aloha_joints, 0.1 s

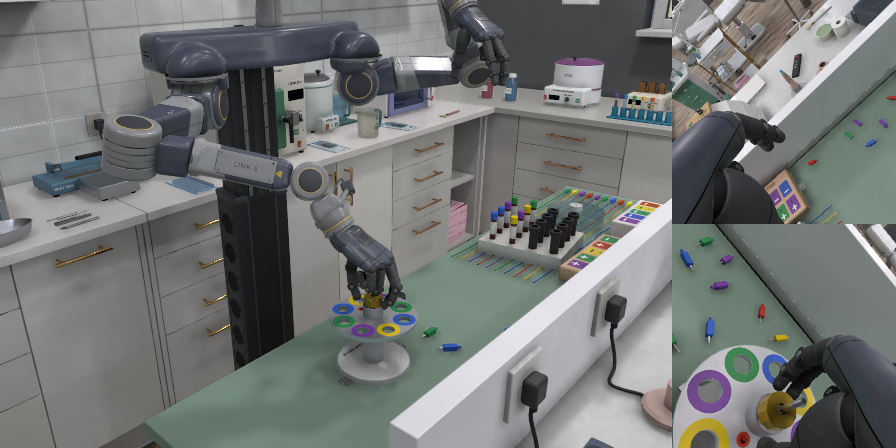R joints 43 87 -105 96 62 -44 38, 536 -116 145, 0 -1 -100, 88 47 -1, 42, tips 15 18 124, 23 75 125, 6 75 126, -10 40 66, -21 39 60. L joints 59 99 -35 103 85 -115 41, 417 264 484, 0 0 -100, -100 0 0, 96, tips 15 12 123, 23 -106 124, 6 -106 125, -10 -40 67, -21 -39 60. Torso joints 701. Base. Camera 1277 -729 677, -75 54 -38, 59 80 -2
[1.027, 1.731, -0.608, 1.804, 1.478, -2.009, 0.713, 1.00, 0.015, 0.012, 0.123, 0.023, -0.106, 0.124, 0.006, -0.106, 0.125, -0.010, -0.040, 0.067, -0.021, -0.039, 0.060, 0.746, 1.510, -1.835, 1.673, 1.083, -0.772, 0.664, 0.44, 0.015, 0.018, 0.124, 0.023, 0.075, 0.125, 0.006, 0.075, 0.126, -0.010, 0.040, 0.066, -0.021, 0.039, 0.060, 0.701, 0.000, 0.000, 0.000]

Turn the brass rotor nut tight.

[1.024, 1.741, -0.603, 1.793, 1.482, -2.014, 0.712, 1.00, 0.015, 0.012, 0.123, 0.023, -0.106, 0.124, 0.005, -0.106, 0.125, -0.010, -0.041, 0.067, -0.021, -0.039, 0.061, 0.772, 1.523, -1.824, 1.586, 1.452, -0.677, 0.105, 0.44, 0.015, 0.018, 0.124, 0.023, 0.076, 0.125, 0.006, 0.075, 0.126, -0.010, 0.040, 0.065, -0.021, 0.039, 0.060, 0.698, 0.000, 0.000, 0.000]
